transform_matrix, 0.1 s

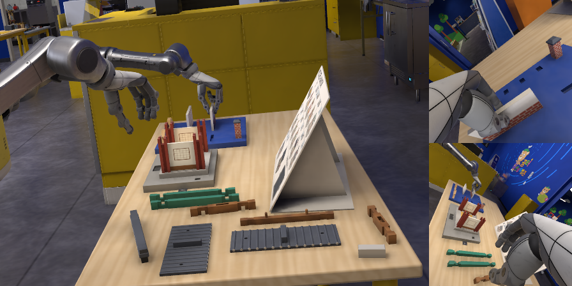R 556 -308 240, 16 23 -96, 55 79 28, 40, tips 14 23 134, 25 79 135, 6 79 136, -11 80 131. L 727 516 58, 0 0 -100, -100 7 0, 0, tips 17 -40 134, 18 -58 135, 7 -47 76, -11 -44 68. Base. Camera 724 -1599 536, 0 96 -27, 99 -3 -11
right matrix: -0.820 0.550 0.157 0.556 0.572 0.788 0.226 -0.308 0.000 0.275 -0.961 0.240; gripper: 0.040; thumb: 0.014 0.023 0.134; index: 0.025 0.079 0.135; middle: 0.006 0.079 0.136; ring: -0.011 0.080 0.131
left matrix: -0.068 -0.998 0.001 0.727 -0.998 0.068 -0.002 0.516 0.002 -0.002 -1.000 0.058; gripper: 0.000; thumb: 0.017 -0.040 0.134; index: 0.018 -0.058 0.135; middle: 0.007 -0.047 0.076; ring: -0.011 -0.044 0.068
base: 0.000 0.000 0.000

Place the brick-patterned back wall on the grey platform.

right matrix: -0.820 0.550 0.158 0.556 0.572 0.788 0.226 -0.308 -0.001 0.276 -0.961 0.240; thumb: 0.014 0.023 0.135
left matrix: -0.069 -0.998 0.002 0.727 -0.998 0.069 -0.002 0.517 0.001 -0.002 -1.000 0.074; thumb: 0.020 -0.070 0.120; index: 0.024 -0.026 0.120; middle: 0.007 -0.047 0.073; ring: -0.011 -0.044 0.065
